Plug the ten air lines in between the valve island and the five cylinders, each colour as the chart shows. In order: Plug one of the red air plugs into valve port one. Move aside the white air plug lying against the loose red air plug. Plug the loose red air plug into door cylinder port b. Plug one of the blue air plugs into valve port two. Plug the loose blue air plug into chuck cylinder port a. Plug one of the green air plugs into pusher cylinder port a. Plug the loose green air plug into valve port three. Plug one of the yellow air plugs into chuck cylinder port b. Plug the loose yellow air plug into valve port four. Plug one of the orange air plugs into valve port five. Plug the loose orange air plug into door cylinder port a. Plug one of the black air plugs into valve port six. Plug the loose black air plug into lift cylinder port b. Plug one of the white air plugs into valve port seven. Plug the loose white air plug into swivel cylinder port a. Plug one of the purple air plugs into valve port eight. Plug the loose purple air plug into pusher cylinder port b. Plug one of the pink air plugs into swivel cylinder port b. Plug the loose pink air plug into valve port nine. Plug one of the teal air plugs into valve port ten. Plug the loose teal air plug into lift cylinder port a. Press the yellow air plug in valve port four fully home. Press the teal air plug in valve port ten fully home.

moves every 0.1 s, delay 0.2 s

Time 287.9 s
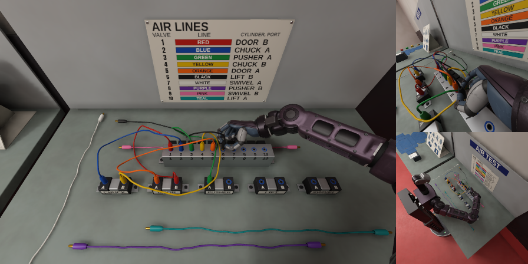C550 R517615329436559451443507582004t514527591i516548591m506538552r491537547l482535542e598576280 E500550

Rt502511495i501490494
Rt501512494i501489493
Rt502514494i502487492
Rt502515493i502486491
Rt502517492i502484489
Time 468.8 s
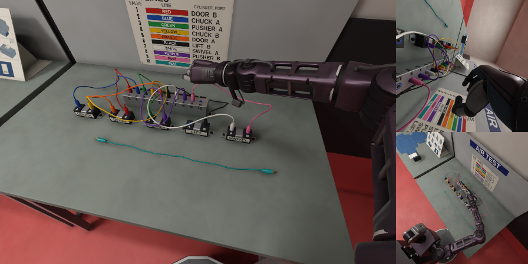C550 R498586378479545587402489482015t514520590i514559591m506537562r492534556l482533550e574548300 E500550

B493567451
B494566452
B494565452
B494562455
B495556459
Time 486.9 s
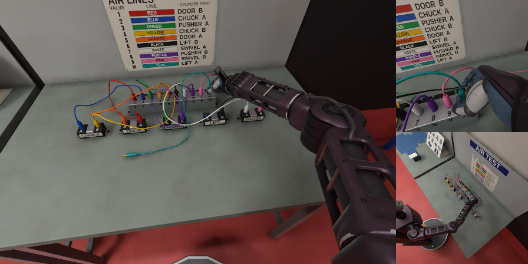C550 R510614398430567526538504592014t514521590i514558591m506536562r492534555l482533550e562570306 E500550

Ri501495500
Ri500495500
Rt500502500i500495500
Rt500497500i501495500
Ri501495500
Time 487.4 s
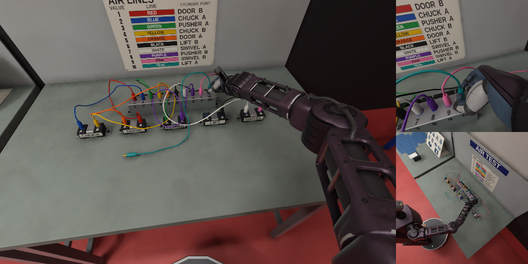C550 R510614397430567526538504592005t514526591i515550592m506536562r492534555l482533550e563570306 E500550

Rt501503498i501497498
Rt502514494i502490493m500500498r500500498l500500498
Rt502518492i503487490m500500497
Rr500500497l501500498
Rt502518491i504484489m500500497l501500498
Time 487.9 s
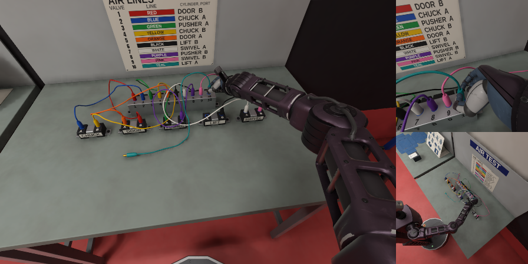C550 R510614397430566526538504592004t515526590i515548591m506536561r492534554l482533549e563570306 E500550

R498500499t502518490m500500497r500500498
Ri504483488r500500498l500500498
Rt502519489m500500497r500500498l500500498
Rr500500498
Rt502520488i504482487m500500497r500500498l500501498
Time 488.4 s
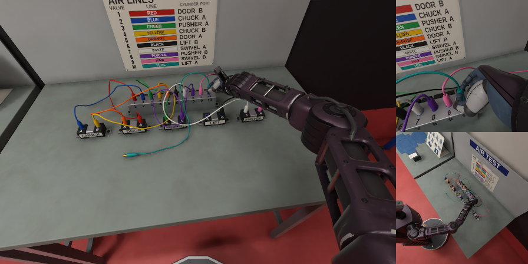C550 R510614397430566526538504592004t515526591i515547592m506536556r492533551l482533546e563570306 E500550

Rt502522486i504480485r500501498
R499501499t503523485i505479484m500501498
R499504499501500499500r500501499l500501499
R499507499m500501499r500501499
R498510499502500499500
R498512499503500498500
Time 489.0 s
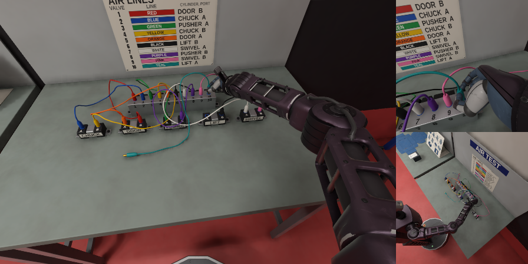C550 R510614398430567527538503592004t515526591i516547592m506537553r492534548l482534543e562570306 E500550

R498513499503500498500
R498512499503500498500t499523484i504480485r500501499l500501500
R498511499
hold
hold
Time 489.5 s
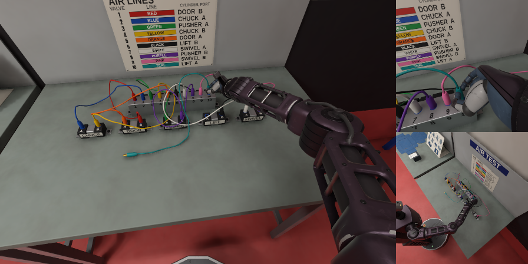C550 R510615398431566531538497592004t519526591i516547591m506538553r492536547l482535543e563574306 E500550

R498507500498500499500
R498503500497500500500
R498500500
R498497500498499500500
R497496499
